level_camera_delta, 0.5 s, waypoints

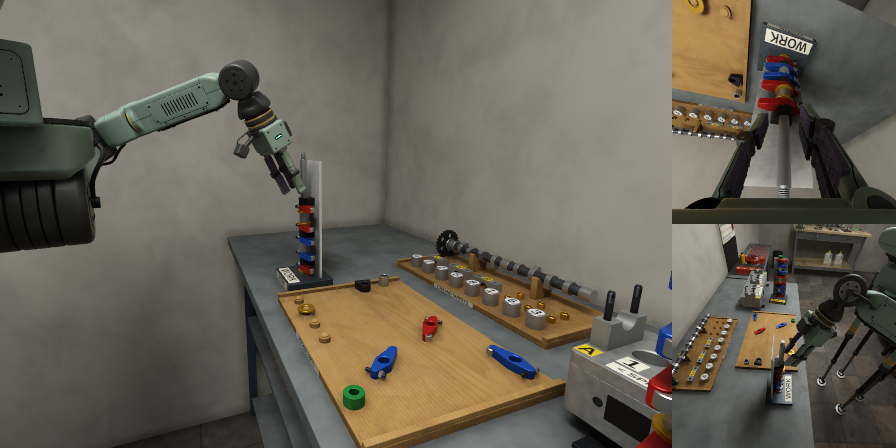R -99 80 829, 38 87 30, -62 0 79, 40. Base. Camera 327, 0 21 98, 100 0 0

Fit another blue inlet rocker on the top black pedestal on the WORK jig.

R507427415496463503544
